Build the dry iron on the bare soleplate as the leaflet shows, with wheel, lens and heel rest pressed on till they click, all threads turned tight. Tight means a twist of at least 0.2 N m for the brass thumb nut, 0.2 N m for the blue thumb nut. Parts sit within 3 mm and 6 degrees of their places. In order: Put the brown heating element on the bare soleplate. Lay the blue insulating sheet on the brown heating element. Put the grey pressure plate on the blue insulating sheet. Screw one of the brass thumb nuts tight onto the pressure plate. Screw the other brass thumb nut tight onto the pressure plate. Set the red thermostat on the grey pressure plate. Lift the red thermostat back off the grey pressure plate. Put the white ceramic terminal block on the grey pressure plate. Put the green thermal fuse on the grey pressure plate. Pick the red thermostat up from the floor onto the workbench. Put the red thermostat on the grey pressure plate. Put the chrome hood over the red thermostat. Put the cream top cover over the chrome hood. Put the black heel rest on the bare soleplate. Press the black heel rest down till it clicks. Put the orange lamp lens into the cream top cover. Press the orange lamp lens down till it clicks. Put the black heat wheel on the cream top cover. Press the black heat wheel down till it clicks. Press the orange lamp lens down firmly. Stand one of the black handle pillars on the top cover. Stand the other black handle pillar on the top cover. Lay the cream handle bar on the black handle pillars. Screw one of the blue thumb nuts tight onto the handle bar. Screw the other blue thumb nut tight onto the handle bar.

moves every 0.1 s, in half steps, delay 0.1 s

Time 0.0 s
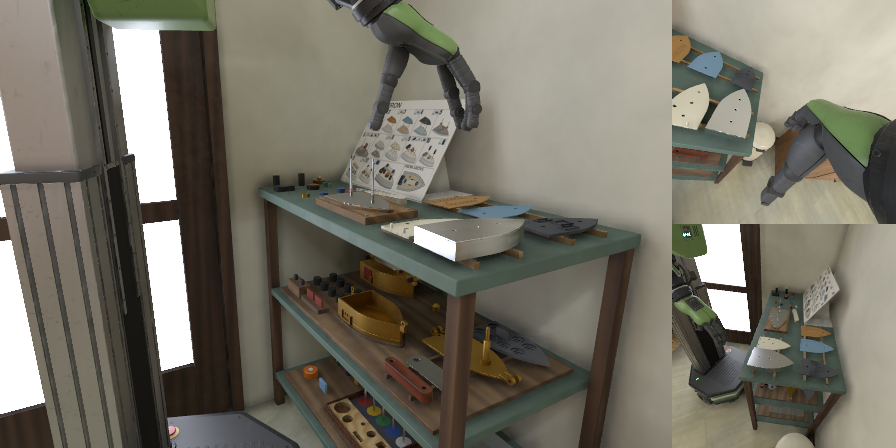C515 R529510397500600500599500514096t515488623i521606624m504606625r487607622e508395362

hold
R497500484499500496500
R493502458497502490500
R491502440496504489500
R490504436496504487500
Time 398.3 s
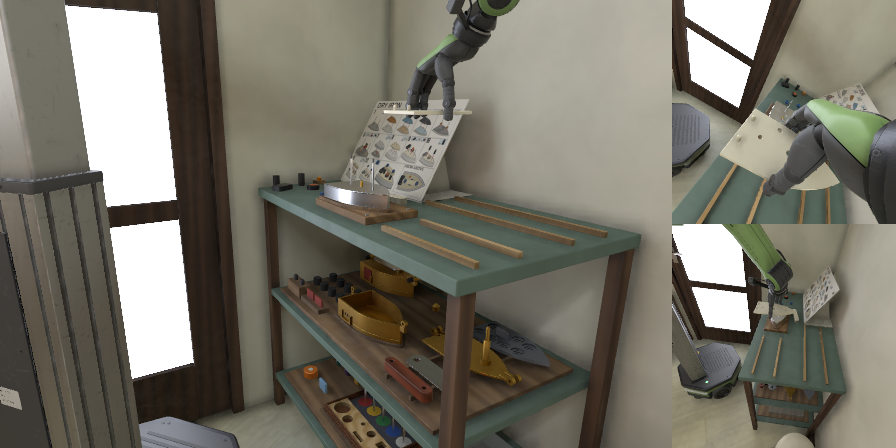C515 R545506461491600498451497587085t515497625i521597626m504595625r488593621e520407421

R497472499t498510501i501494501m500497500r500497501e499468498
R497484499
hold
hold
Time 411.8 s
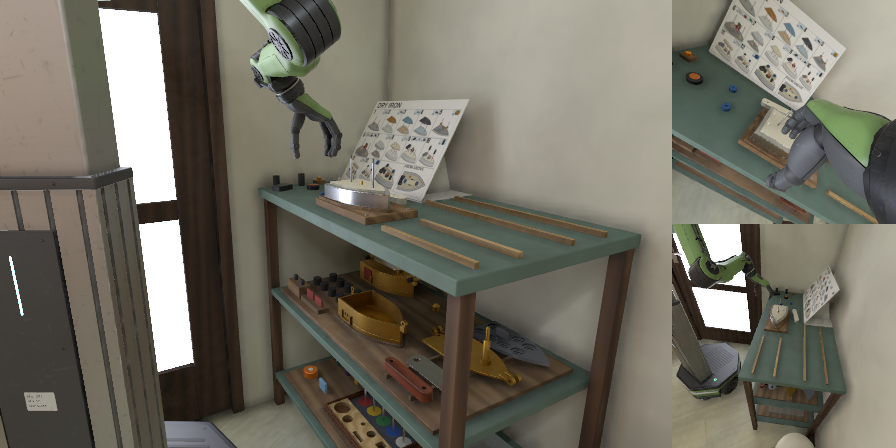C515 R483531518498600502583500555068t515505624i521589626m504589625r488590622e490476436

B500500581
B500500581
B500500579
B500500575
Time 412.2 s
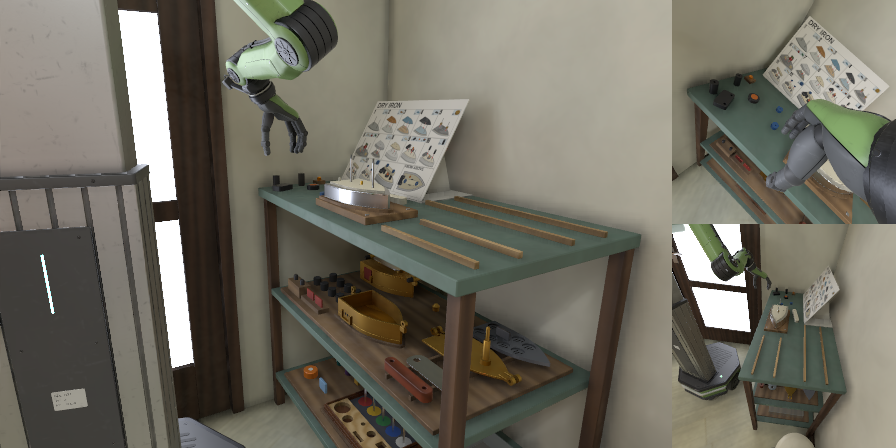C515 R460531538498600501567500574068t515505624i521589626m504589625r488590622e487476460

B500500570
B500500564
B500500557
B500500549
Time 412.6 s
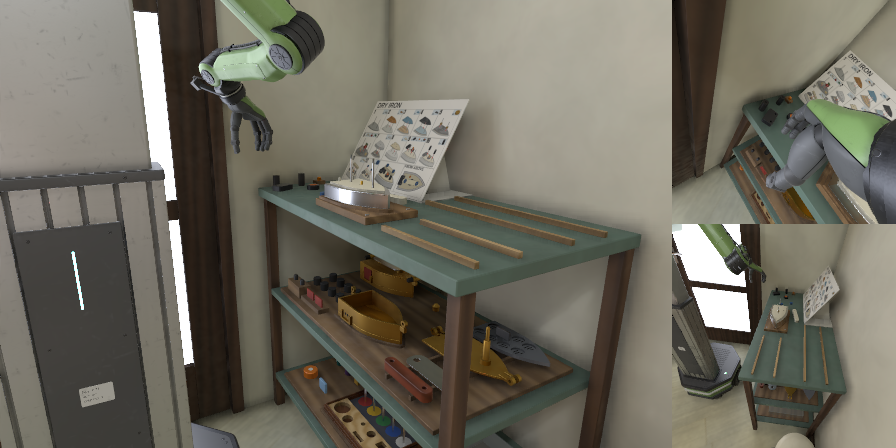C515 R437531550498600501551500586068t515505624i521589626m504589625r488590622e480476479

B500500540
B500500531
R501498497 B500500521
B500500510
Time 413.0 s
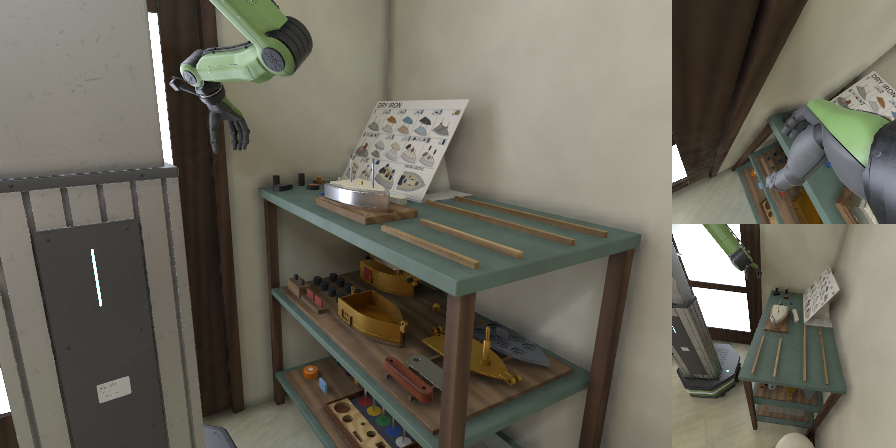C515 R425531554498600501542500591068t515505624i521589626m504589625r488590622e476476486

R504500499
hold
hold
hold
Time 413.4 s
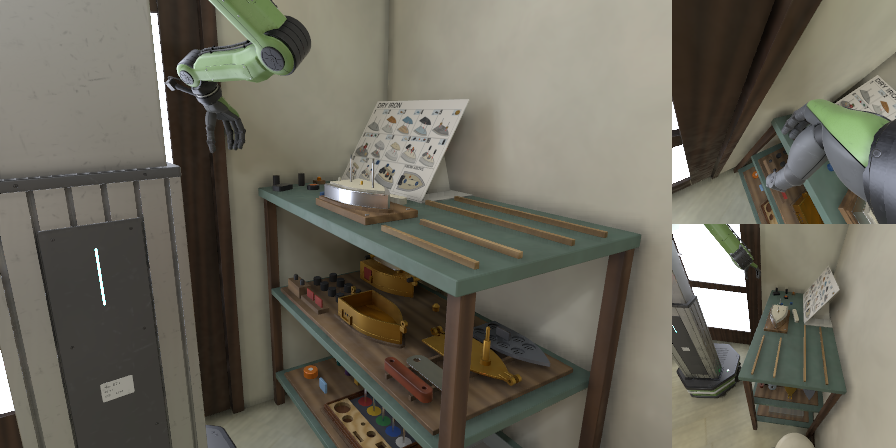C515 R423531554498600501540500592068t515505624i521589626m504589625r488590622e475475488

R504504505500504500500
R531522524501518497500
R561542546501536496500
R577552558502544493500
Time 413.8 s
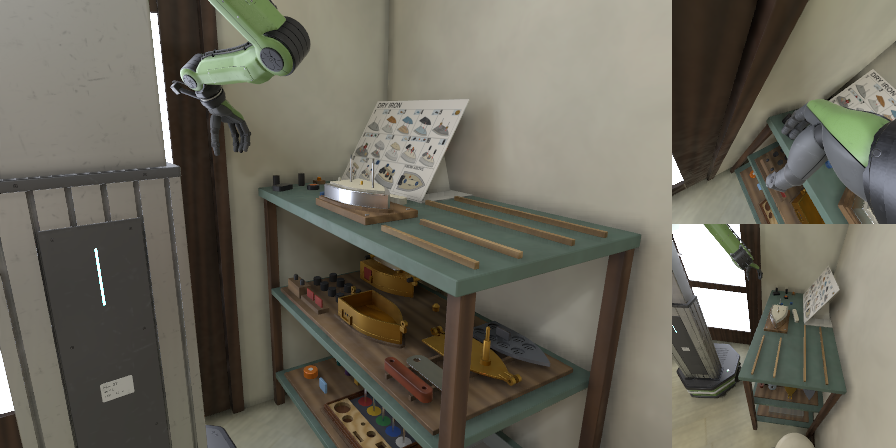C515 R428534558499600501548499588068t515505624i521589626m504589625r488590622e475476488

R579552557502546493500
R581550556503546495500
R583548556505546494500
R581542552505544494500
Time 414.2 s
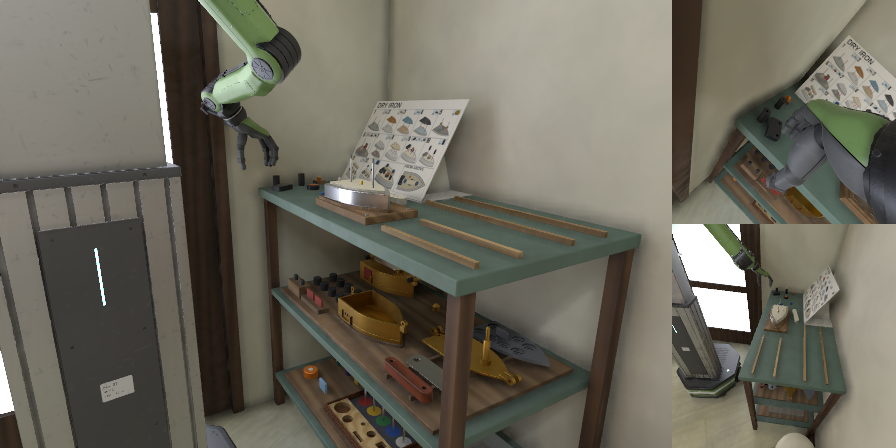C515 R447547571504600502578495563068t515505624i521589626m504589625r488590622e468480496

R578538547505542494500
R566530538503534497500
R548522527503526497500
R527508512501514497500
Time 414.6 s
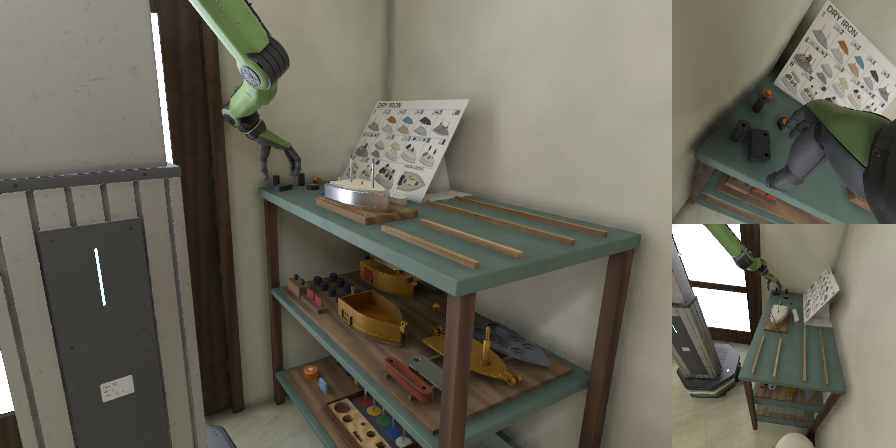C515 R461555580507600503591492541068t515505624i521589626m504589625r488590622e461482503

R509500503
R504496499502500499500
R502498499
hold
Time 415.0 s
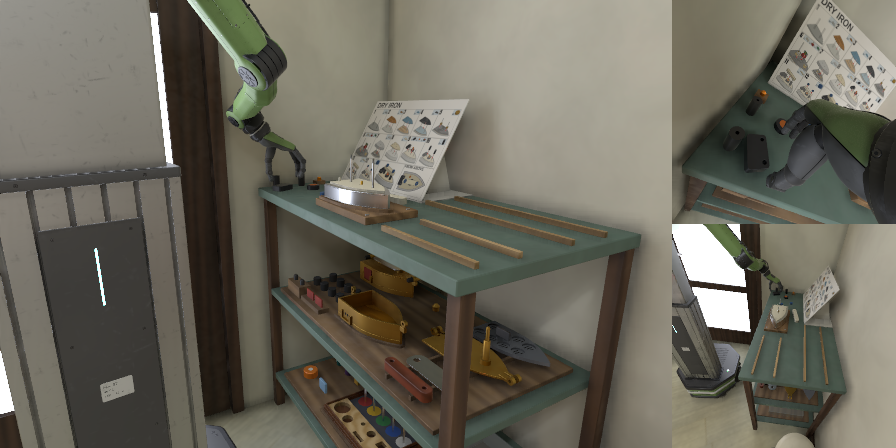C515 R462555580507600503592492539068t515505624i521589626m504589625r488590622e461482504

R497494499500498500500
R484468488501488496500
R472440477502478493500
R471440474503478495500
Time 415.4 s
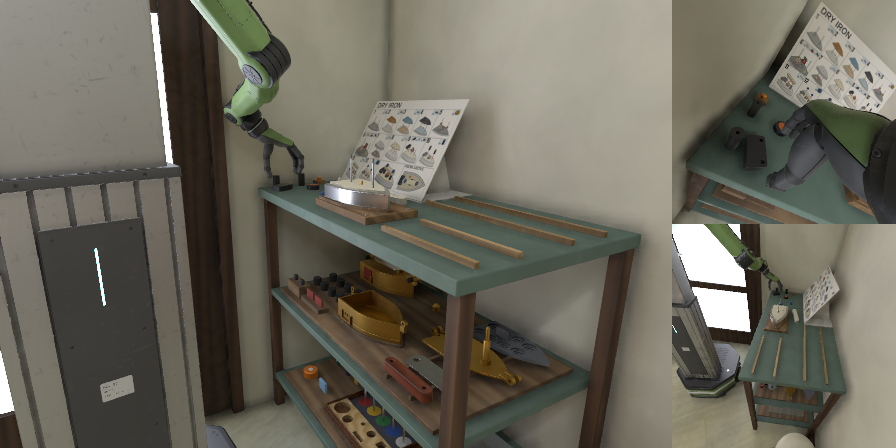C515 R459548578510599505588489546068t515505624i521589626m504589625r488590622e466479501

R476458476501484497500
R485480486499490498500
R492494496
hold
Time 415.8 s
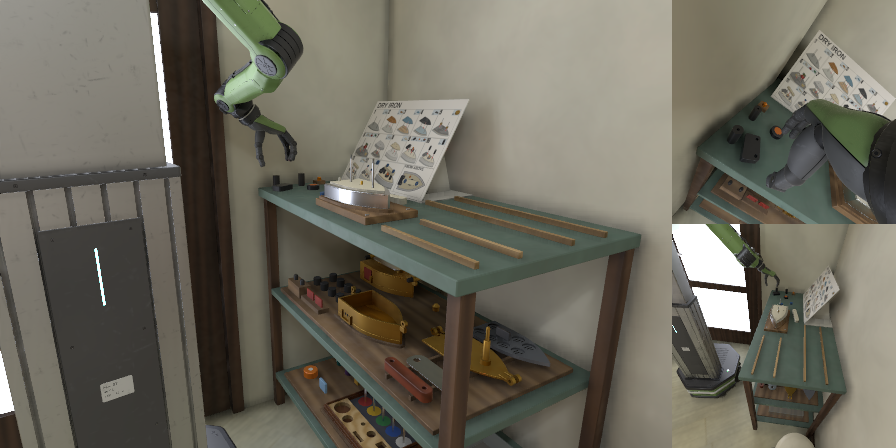C515 R456542575511599506584487554068t515505624i521589626m504589625r488590622e470476499

hold
hold
hold
hold
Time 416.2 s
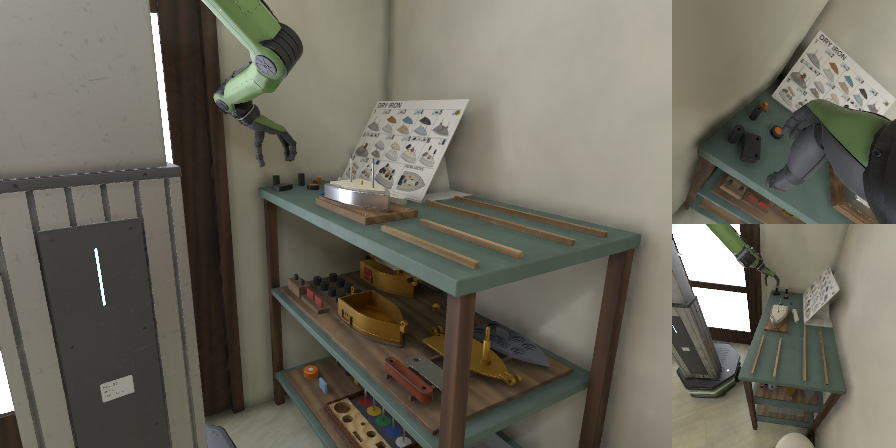C515 R456543575511599506584488553068t515505624i521589626m504589625r488590622e470477499

R498500501
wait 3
B500500494
B500500488
B500500487
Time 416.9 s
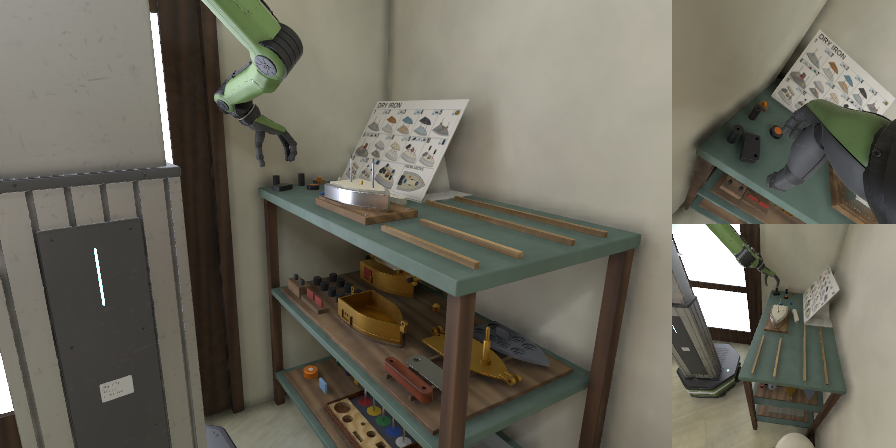C515 R458542574511599506584488552068t515505624i521589626m504589625r488590622e471477498

hold
hold
hold
R503522522499484503500 B500500500
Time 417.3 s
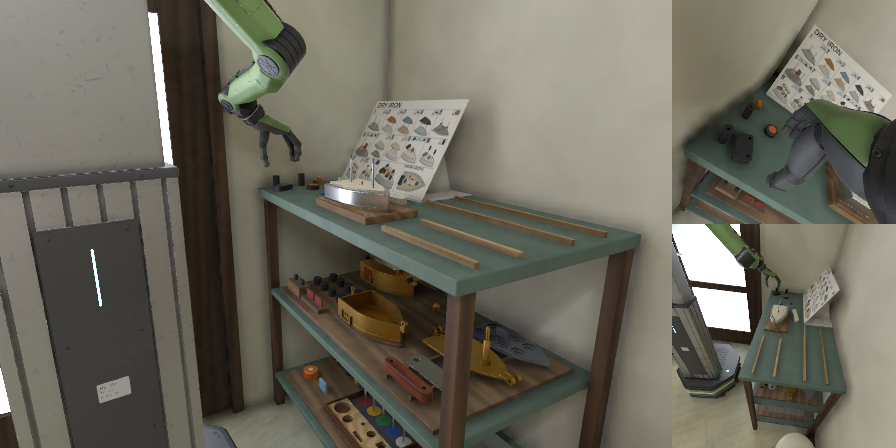C515 R460543573511599506585488551068t515505624i521589626m504589625r488590622e472477497

R506544544495470504500
R507548548495468504500
R506540540499472503500
R506530532501476502500
